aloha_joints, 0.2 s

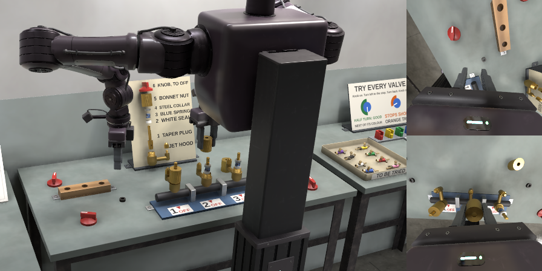R joints 98 10 -115 119 -65 -5 7, 306 -8 173, 0 0 -100, 15 -99 0, 36. L joints 97 76 -124 132 -68 -16 -150, 301 284 155, 0 0 -100, 93 -38 0, 32. Torso joints 845. Base. Camera -1121 741 896, 82 -42 -40, -43 -90 6
[1.690, 1.322, -2.159, 2.300, -1.187, -0.286, -2.616, 0.29, 1.707, 0.176, -2.013, 2.070, -1.140, -0.081, 0.130, 0.33, 0.845, 0.000, 0.000, 0.000]

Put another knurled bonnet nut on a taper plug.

[1.690, 1.320, -2.158, 2.300, -1.186, -0.286, -2.614, 0.29, 1.721, 0.119, -1.994, 2.133, -1.150, -0.087, 0.108, 0.28, 0.845, 0.000, 0.000, 0.000]
